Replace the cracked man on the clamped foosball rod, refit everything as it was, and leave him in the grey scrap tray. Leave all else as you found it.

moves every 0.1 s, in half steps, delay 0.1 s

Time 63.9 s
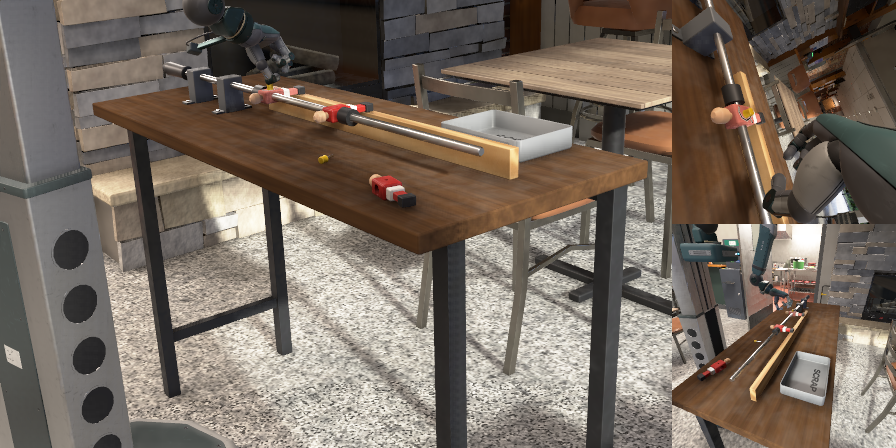C520 R467583693548588504532478592012t518528606i518567608m507543574e450455677

R473504569477456474500
R476508566477458474500
R478514556479462474500
R481516546483466475500
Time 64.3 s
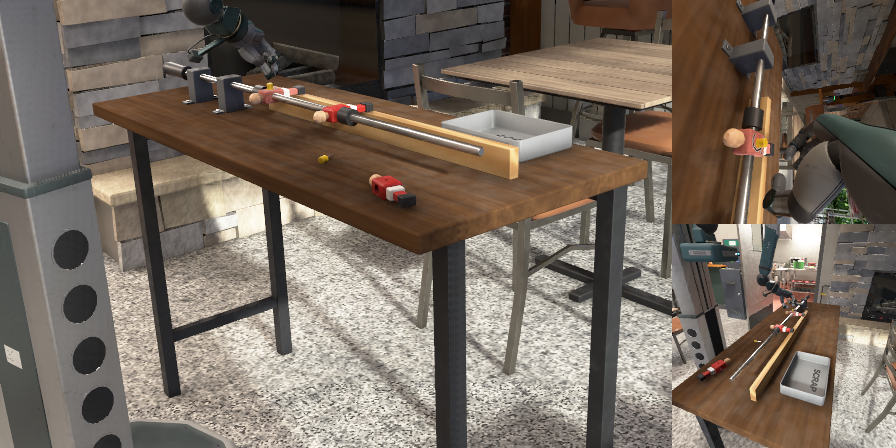C520 R463584706562578507500491600012t518528606i518567608m507543574e442456684

R485516533486474479500
R491514522490480484500
R494508511494490492500
hold
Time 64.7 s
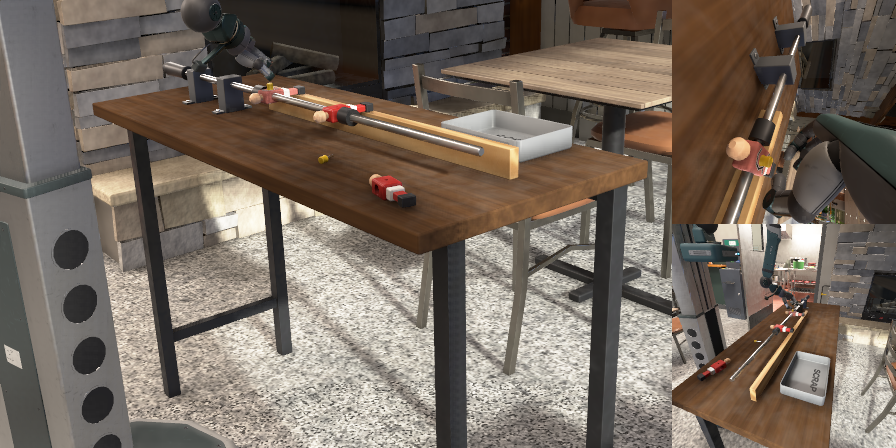C520 R462586711570571511485500599012t518528606i518567608m507543574e439459687

hold
hold
R500512500
R500524500t500501500
R500528500t500505498i500495498m500500499
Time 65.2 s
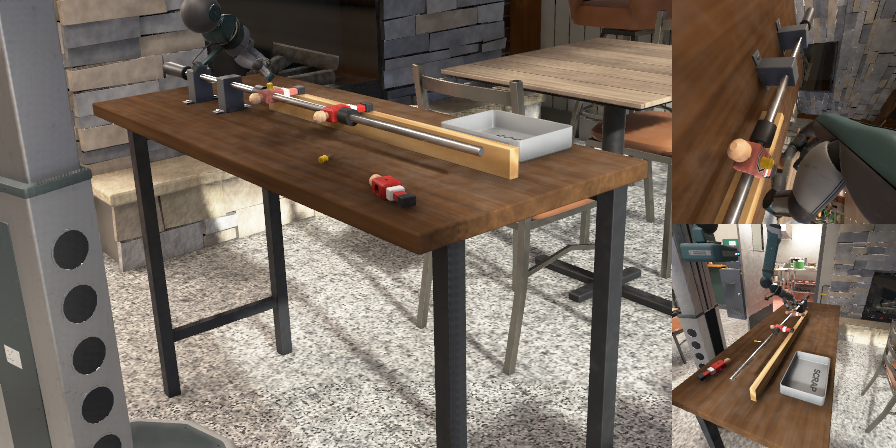C520 R461588711570571511485500599012t518528606i518567608m507543574e439461687

R498524499t500502500i500497500m500500501
R500514500t500507498i501493498m500500499
R498506499t500499501i500501501m500500501
Rt501503499i501496499m500500498
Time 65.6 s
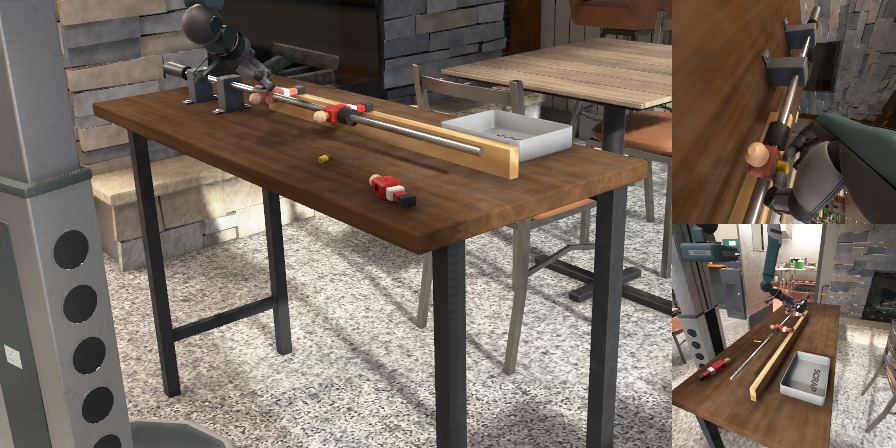C520 R461592711570571511485500599005t517532605i518562606m507543573e439464688

Rt501506497i501493497m500500497
Rt502515493i503485493
Rt503519490i504483490m500500497
Rt503519490m500500497
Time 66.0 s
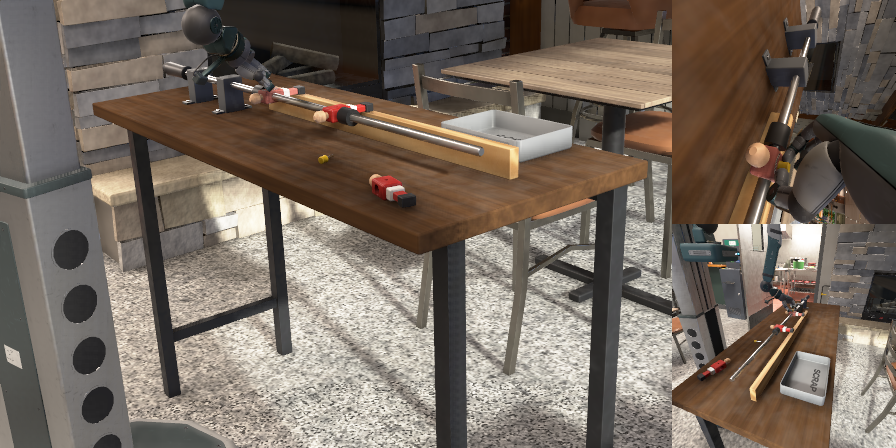C520 R461592711570571511485500599001t518534605i520558605m507543571e439464688

Rt502522487i502482489m500500497
Rm500500497
Ri504481488m500500497
Rm500500497
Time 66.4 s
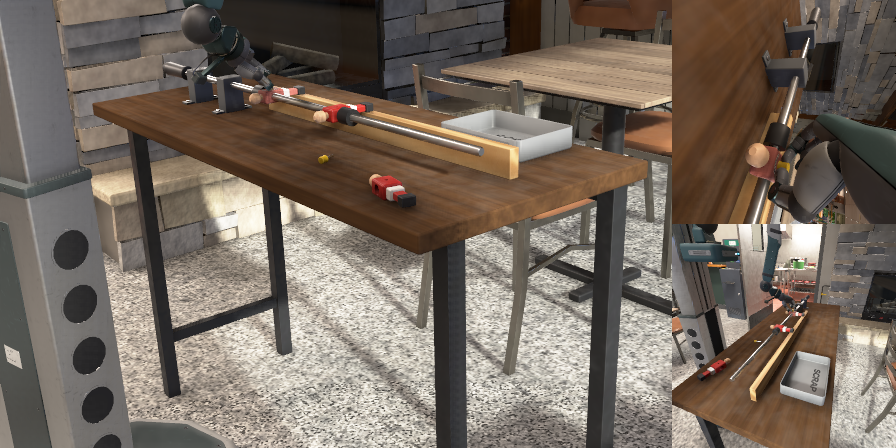C520 R461592711570571511485500599000t517535606i519558606m507543567e439464688

R503498503
R503490503t504521486m500501498
R504486501
R504482501
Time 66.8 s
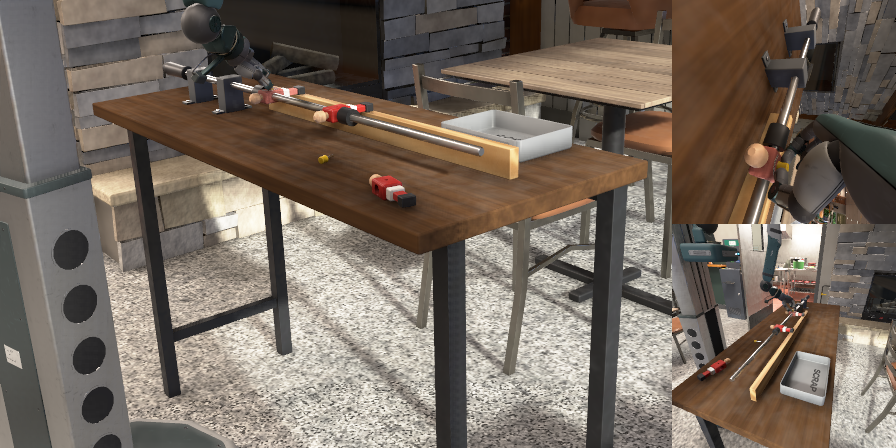C520 R461591711570571511484500599000t518535606i519557607m507544564e439463688

R501476503
R499470502
R499464502
R499466502
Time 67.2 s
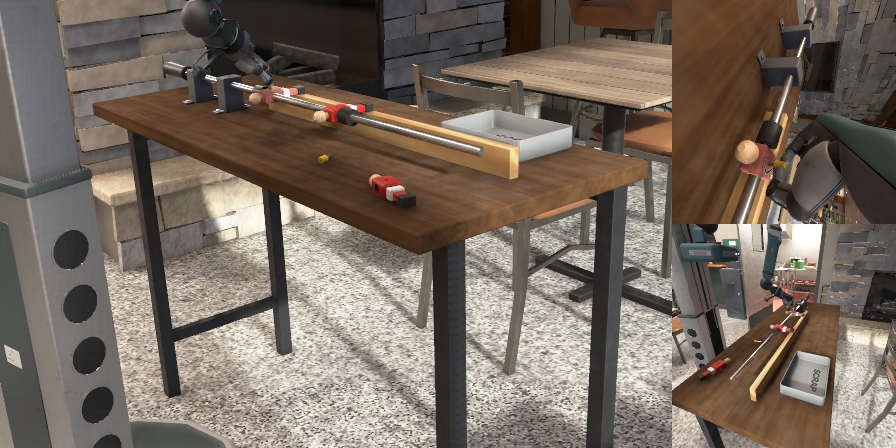C520 R461587711570571511484500599000t520536606i519557608m507544564e438458687

R500480500t501519487i504482486m500501499
Rt500515490i503486489m500501498
Rt499511493i502489492m500501498
R500500500t499508495i502492494
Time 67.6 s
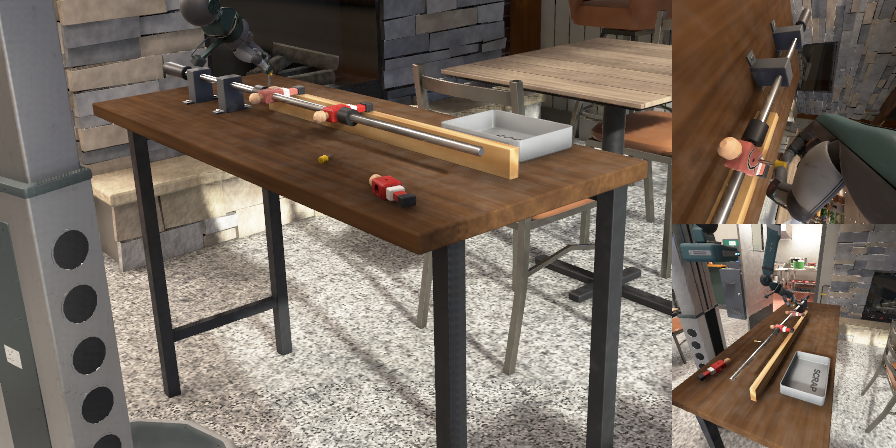C520 R461583711570571511485500599000t519536606i519558608m507545562e438455687

R501500498t499507496i502493495
R504498489506508508500t499505497i501494496
R508498475512520516500t499504498i500495497m500500501
R512496462516528522500t499503498i500496497
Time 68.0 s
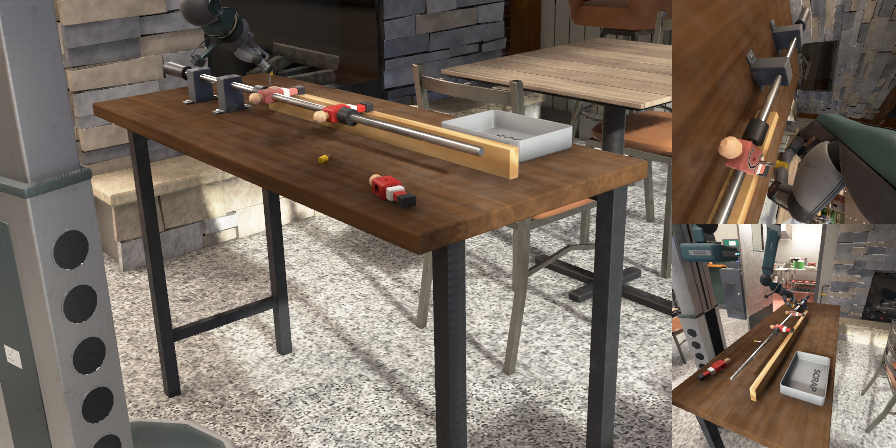C520 R462583710568573510489497599001t518535606i519558607m507545561e439455686

R515496454519534525500t500502498i501497498
R516496451520538528500t500502499
R517498447522540528500i500498499
R519498447525540527500t500502499
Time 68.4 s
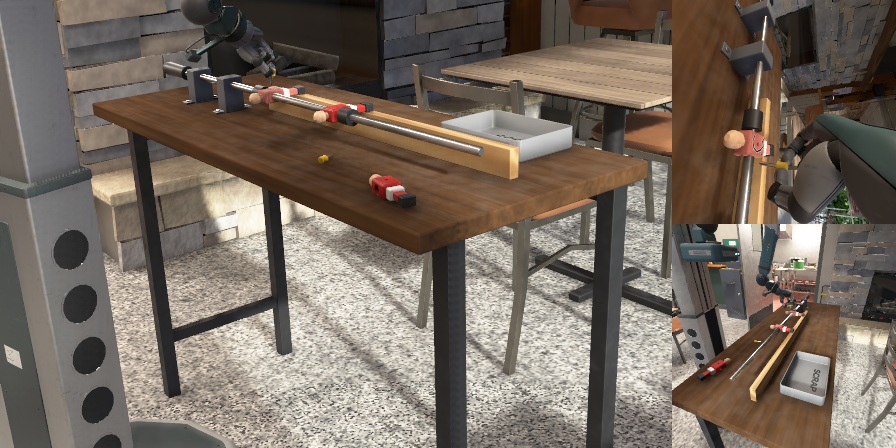C520 R464583700555584505515484597002t517535606i519558607m507545562e446455681

R519498447525542527500t500503499i500497499m500499501
R519498447525540525500
R517498447524540524500
R517500447526542523500m500500501
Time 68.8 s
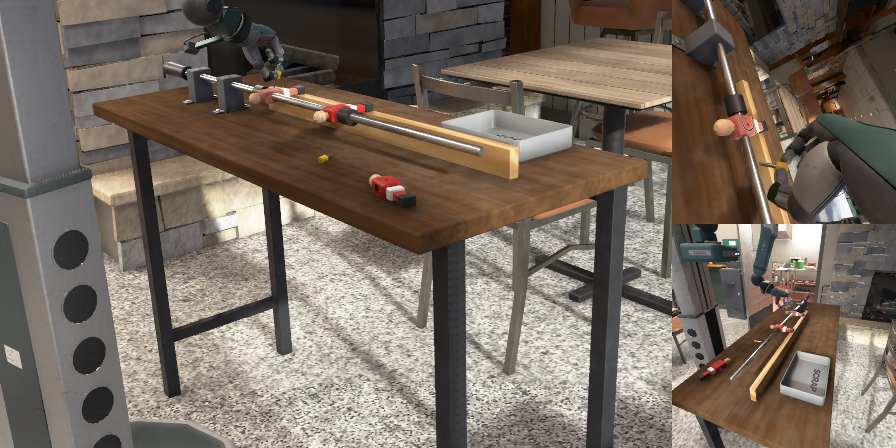C520 R467583690540591507547473584001t517535606i519558607m507545563e453456674

R517500447526542523500
R516500444527542521500m500500501
R518498445527542521500m500500501
R515500446527542519500
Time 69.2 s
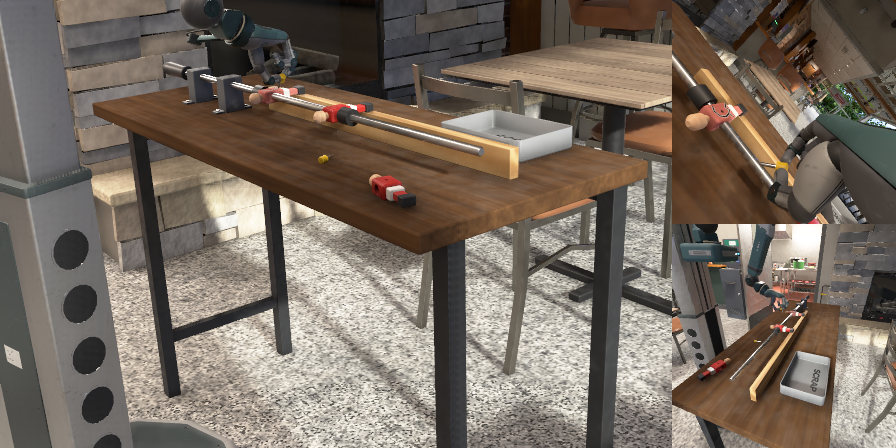C520 R470583679527595515574469560001t517535606i519558607m507545564e459457666

R515500446527542519500
R515500446528542518500
R515500446530542516500
R514502446530542516500
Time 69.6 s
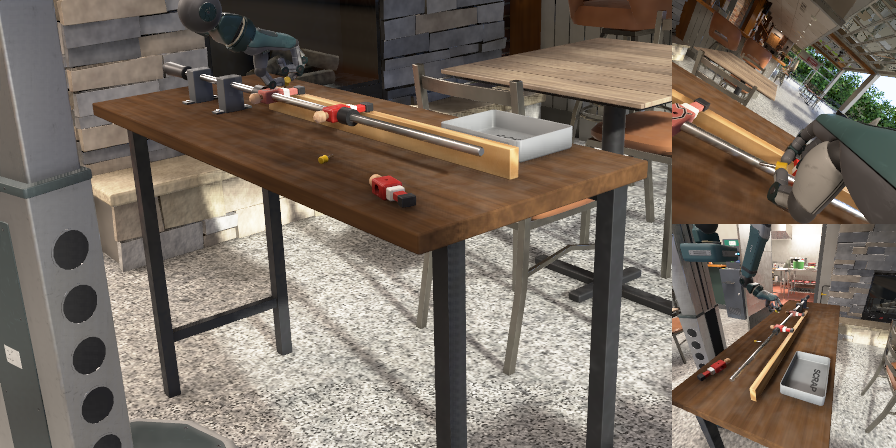C520 R472583669521594528591471529001t517535606i519558607m507545565e465460657

R514500446530542516500
R514502444531542514500
R512504443532542512500
R512512445532542512500
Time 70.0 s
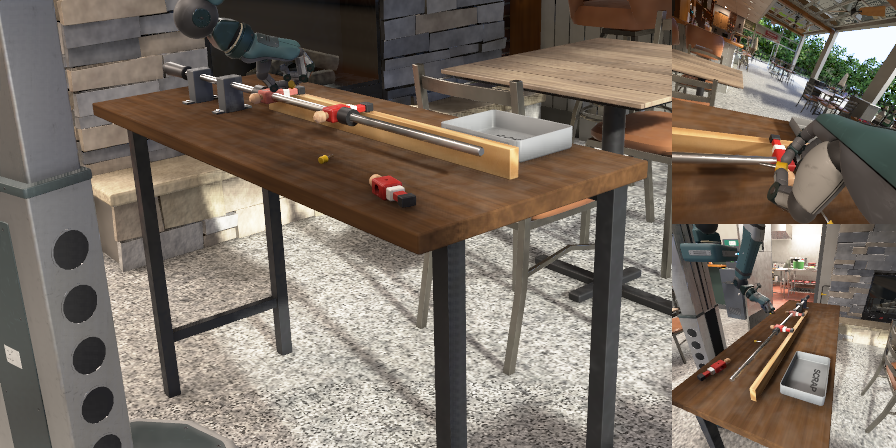C520 R475583659522588542598479494001t517535606i519558607m507545565e471464647

R510528449532542512500
R511558453530538510500
R509584461527534507500
R506590468522526505500
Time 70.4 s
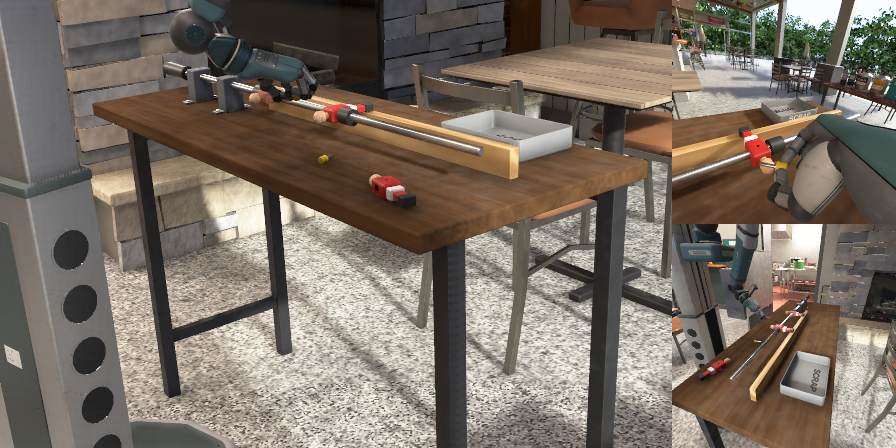C520 R477591650529579554592492463001t517535606i519558607m507545565e474478639

R504582476515520505500t500504498i501496498
R501564484511514504500t500505498m500500499
R501548490506508502500t500506498i501495498
R502536494502504501500t500505498m500500498
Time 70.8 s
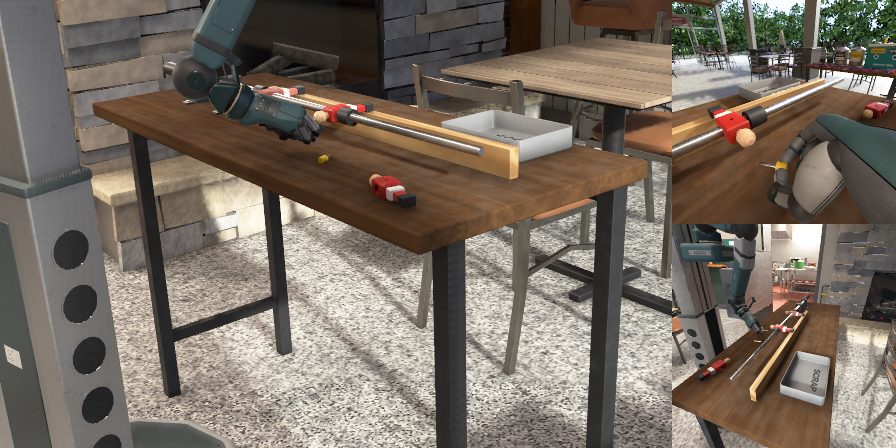C520 R478606646534573559587500450001t517535606i519558607m507545564e473492635

R501528496t500503499i500497499m500500499
R499516497t500501499i500499499m500500501
Rt500499500i500501500m500500501
Rt500497500i500504500
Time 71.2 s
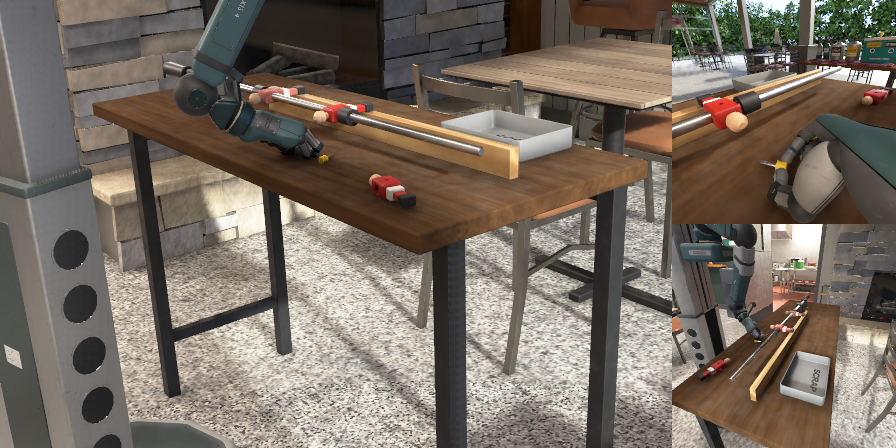C520 R478611645535573559586500449002t518534606i519558607m507545564e472495635

Rt499495500i499505500
Rt499492502i499508501m500499505
Rt499491502i499508501m500500506
Rt499492501i499508501m500500506
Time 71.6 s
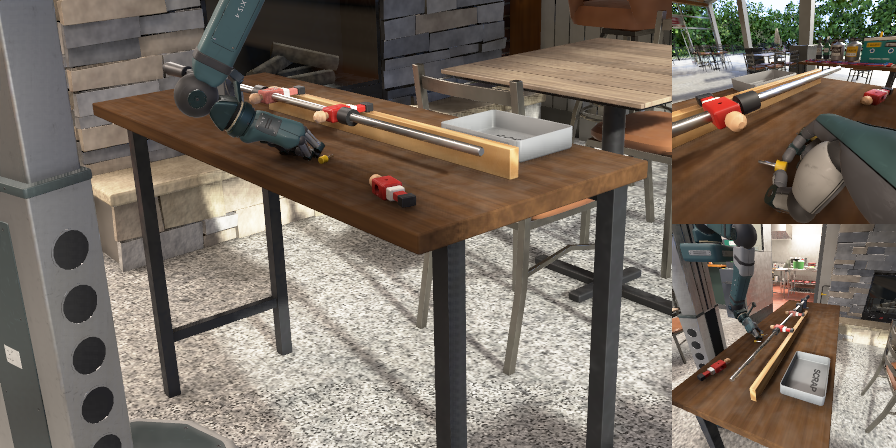C520 R478611645535573559586500449009t518530606i518564607m507544566e472495635

R500498500t498492500i499508500m500500506
R496480494t498493500i499507501
R493458489496500499500t498495500
R496438492489494496500t500502500i500498500
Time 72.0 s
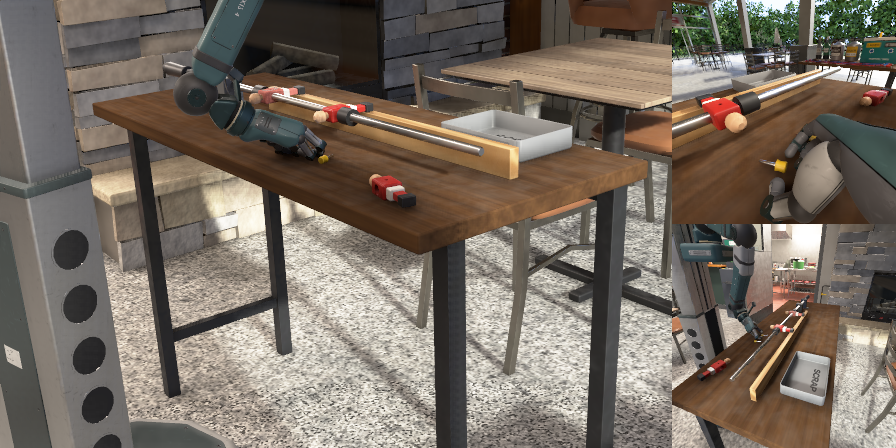C520 R478608644535574558586500449023t517521606i517573608m507544573e473492634

R499432497480486496500t500504500i500496500
R499438502478484495500t501505500
R501454503484486497500i500498500
R499476502490492499500
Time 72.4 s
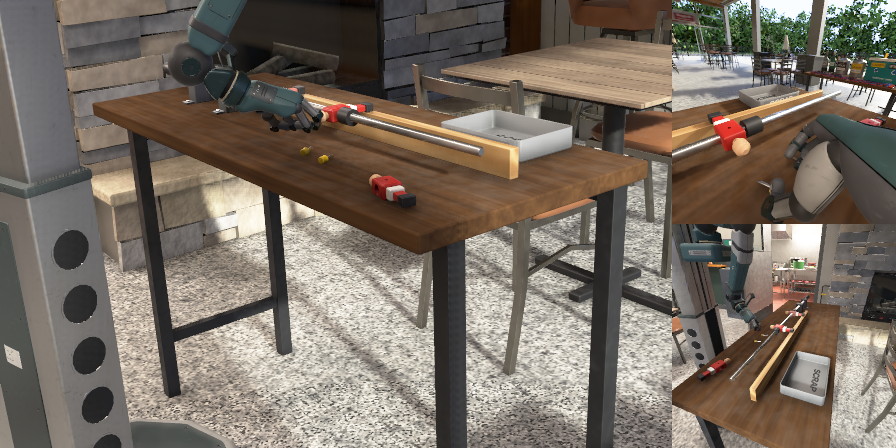C520 R477596643532580551590491457018t517524606i517570608m507544574e475479634

R499492502
hold
hold
hold
